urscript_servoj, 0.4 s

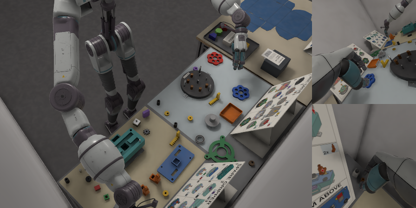R joints 69 38 -66 41 37 -49 78, 917 -576 890, 22 10 -97, 55 -84 3, 12, tips 21 35 153, 23 81 155, 9 54 93. L joints -4 61 -1 107 106 -34 -53, 570 389 969, 35 -32 -88, -66 58 -48, 30, tips 21 -33 153, 30 -83 155, 6 -83 155. Torso joints 569. Base. Camera 1111 -699 2249, -41 38 -83, 65 76 3
servoj([1.1980, 0.6653, -1.1601, 0.7123, 0.6530, -0.8532, 1.3623]) # right
rq_move(228) # right
set_thumb([0.021, 0.035, 0.153]) # right
set_index([0.023, 0.081, 0.155]) # right
set_middle([0.009, 0.054, 0.093]) # right
servoj([-0.0639, 1.0710, -0.0165, 1.8728, 1.8494, -0.5853, -0.9200]) # left
rq_move(191) # left
set_thumb([0.021, -0.033, 0.153]) # left
set_index([0.030, -0.083, 0.155]) # left
set_middle([0.006, -0.083, 0.155]) # left
set_torso([0.569])
set_base([0.000, 0.000, 0.0000])

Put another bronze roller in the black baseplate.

servoj([1.1900, 0.6486, -1.1578, 0.6796, 0.6472, -0.8299, 1.3596]) # right
set_middle([0.009, 0.054, 0.092]) # right
servoj([-0.0638, 1.0701, -0.0160, 1.8720, 1.8504, -0.5860, -0.9213]) # left
set_thumb([0.021, -0.032, 0.153]) # left
set_index([0.030, -0.084, 0.155]) # left
